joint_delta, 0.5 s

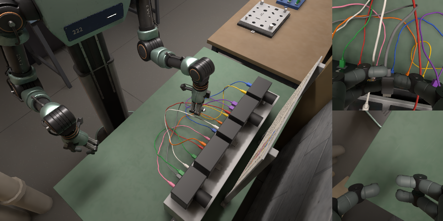R joints -14 15 125 15 -110 -41, 332 -283 170, 0 0 -100, 65 76 0, 21, tips 0 -19 130, 12 19 130, -12 18 131. L joints 12 -8 100 -10 -108 -70, 489 199 183, 6 3 -100, -37 93 0, 8, tips 0 15 129, 12 -8 130, -12 -13 130. Torso joints 882. Base. Camera 820 -252 954, -45 36 -82, 64 76 -2

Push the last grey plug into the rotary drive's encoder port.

R509477496476490485499t500499500i500500500m500500500 L506514489517503505492t500483490i500514491m500514492 B472436412
